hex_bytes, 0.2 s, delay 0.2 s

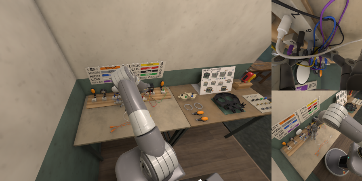R -86 836 700, -55 81 21, -32 3 -95, 17, tips 0 -22 157, 30 125 157, 0 19 160, -30 124 158. Base. Camera 889, 0 71 71, 100 0 0

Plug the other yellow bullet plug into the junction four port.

7E38057D37EE993820E1B800800800800800800800800800800800800800800800
